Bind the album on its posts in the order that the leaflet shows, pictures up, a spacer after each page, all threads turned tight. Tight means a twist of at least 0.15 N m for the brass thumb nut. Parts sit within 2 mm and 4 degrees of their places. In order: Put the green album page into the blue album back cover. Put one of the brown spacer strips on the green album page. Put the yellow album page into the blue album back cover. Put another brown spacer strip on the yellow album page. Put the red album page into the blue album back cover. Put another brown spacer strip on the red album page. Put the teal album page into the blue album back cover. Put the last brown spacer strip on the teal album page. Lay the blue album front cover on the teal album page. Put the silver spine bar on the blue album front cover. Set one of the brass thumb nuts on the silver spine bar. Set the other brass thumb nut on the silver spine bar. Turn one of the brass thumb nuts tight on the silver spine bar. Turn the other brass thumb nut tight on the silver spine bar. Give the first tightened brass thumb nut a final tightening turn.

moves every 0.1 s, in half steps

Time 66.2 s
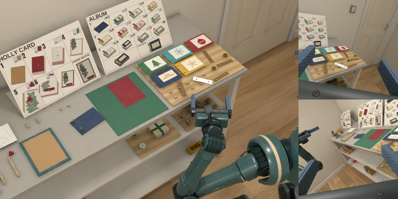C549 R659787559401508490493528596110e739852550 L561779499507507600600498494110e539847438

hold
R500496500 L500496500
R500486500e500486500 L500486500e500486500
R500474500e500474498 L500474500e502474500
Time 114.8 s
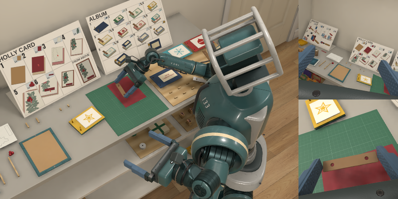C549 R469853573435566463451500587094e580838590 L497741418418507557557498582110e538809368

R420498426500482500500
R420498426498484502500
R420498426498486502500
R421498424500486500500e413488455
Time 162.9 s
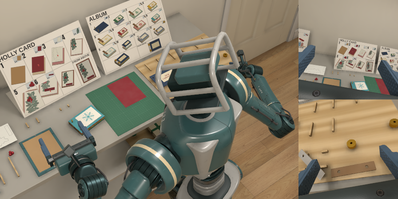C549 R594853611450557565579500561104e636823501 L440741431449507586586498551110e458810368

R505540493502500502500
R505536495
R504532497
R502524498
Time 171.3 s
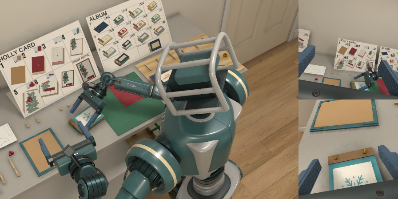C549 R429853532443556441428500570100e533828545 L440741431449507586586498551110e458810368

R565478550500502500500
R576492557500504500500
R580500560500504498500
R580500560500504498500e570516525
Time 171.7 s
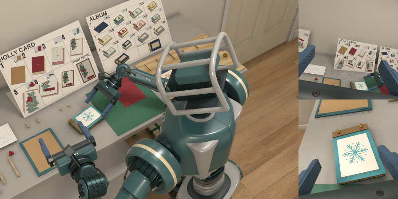C549 R446851544441557443430500572100e547832553 L441741431449507586586498551110e458810368

R580500560500504500500e569514521
R580500560500504500500e569508521
R580500560e567502521
R580500560500504498500e565498520
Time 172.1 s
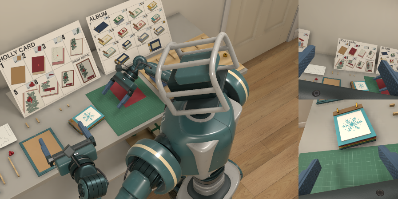C549 R463851558439557445432500574100e562834557 L440741431449507586586498551110e458810368

R580500560
R578498560500504500500
R578500560500504500500
R580500560500504500500
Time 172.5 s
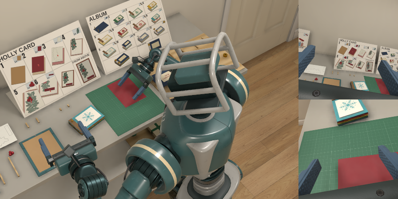C549 R480851571438557447435500576100e576833561 L441741431449507586586498551110e458810368

R580500560502504498500e554488509
R580500560502504498500
R580500560
R580500560500504500500
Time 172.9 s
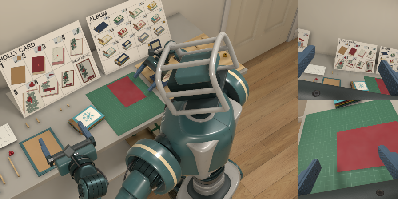C549 R498851584437558449437500578100e588829563 L440741431449507586586498551110e458810368

R578500560500504498500
R578500560500504498500
R576500557502504500500
R569500551502504500500e525484505
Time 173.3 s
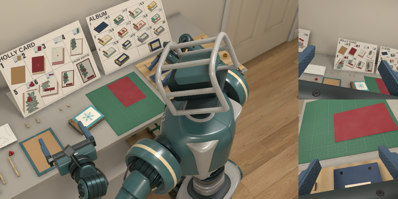C549 R513851595435558451440500580100e597824565 L440741431449507586586498551110e458810368

R552500540
R534500526500502498500
R516500512
hold
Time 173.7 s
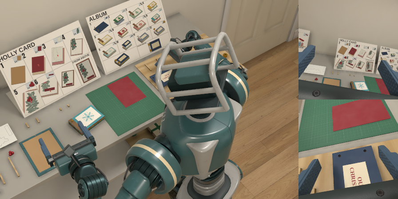C549 R521851601435559452441500581100e600822566 L440741431449507586586498551110e458810368

hold
R500500500
hold
R496506499
R489516495
R485526492
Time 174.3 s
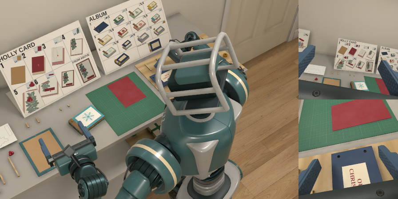C549 R520852601435559452441500581100e599823566 L441741431449507586586498551110e458810368

R481534490
R481534492
R487528494
R494522497
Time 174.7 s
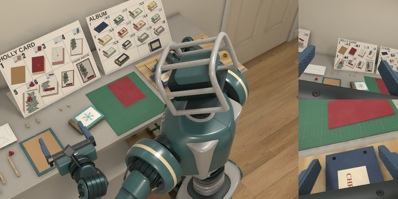C549 R516859599435559452441500581100e596825565 L440741431449507586586498551110e458810368

R498520500
R498514500
R500508500
hold
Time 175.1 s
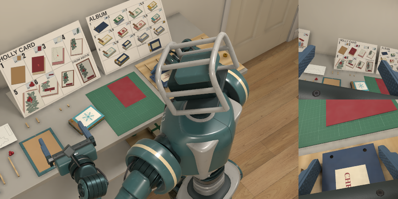C549 R516862599435559452441500581100e595826564 L440741431449507586586498551110e458810368

hold
R500500500500500500484
hold
hold
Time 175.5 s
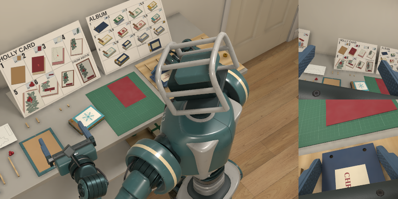C549 R516862599435559452441500581094e595826564 L440741431449507586586498551110e458810368

hold
R500496500
R498480498
R493466495
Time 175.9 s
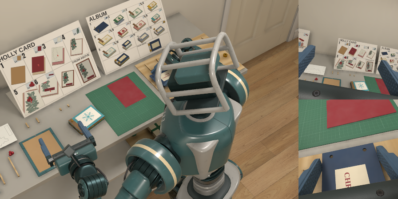C549 R516860599435559452441500581094e596826564 L440741431449507586586498551110e458810368

R469464476500498500500
R442470455500496500500
R424484441500494500500e467520492
R415492438e456526490
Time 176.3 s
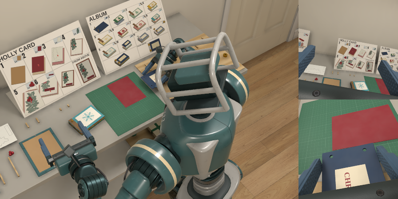C549 R503854589437559450439500579094e593827564 L440741431449507586586498551110e458810368

R413498435498496502500e452524488
R415498435500494502500e448518491
R415498435500494500500e444516491
R415498436500496500500e442516489
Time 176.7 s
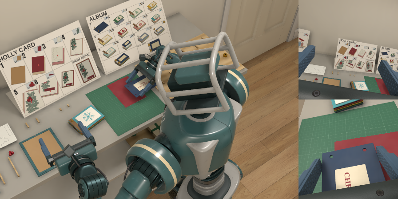C549 R484854575438559448436500576094e581831562 L441741431449507586586498551110e458810368

R415498436500496500500
R415498436500496500500
R413498437500494500500
R413498435
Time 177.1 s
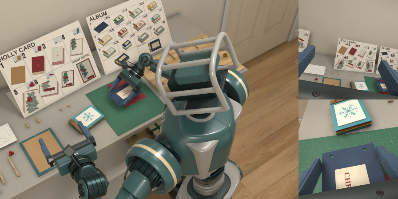C549 R465853561441559445432500574094e567833560 L440741431449507586586498551110e458810368

R415498435500496502500
R415498436500496502500e426500473
R415500436500494500500e422496472
R415500436e424490472
